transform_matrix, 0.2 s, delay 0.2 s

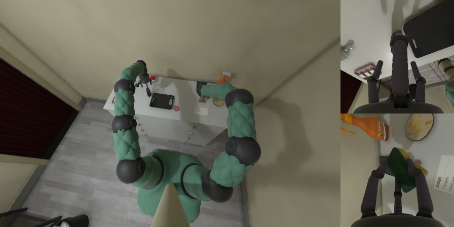R 725 -217 147, 57 -39 -72, -78 -53 -34, 49. L 707 343 127, 2 -2 -100, 0 -100 2, 85. Camera 42 12 946, 46 8 -88, 17 -99 0
right matrix: 0.244 -0.781 0.575 0.725 -0.754 -0.525 -0.394 -0.217 0.610 -0.337 -0.717 0.147; gripper: 0.049
left matrix: 1.000 -0.004 0.016 0.707 -0.004 -1.000 -0.016 0.343 0.016 0.016 -1.000 0.127; gripper: 0.085

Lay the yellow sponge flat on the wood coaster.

right matrix: 0.054 -0.851 0.523 0.743 -0.758 -0.376 -0.533 -0.317 0.650 -0.368 -0.665 0.102; gripper: 0.048
left matrix: 1.000 -0.003 -0.004 0.710 -0.003 -1.000 -0.003 0.344 -0.004 0.003 -1.000 0.127
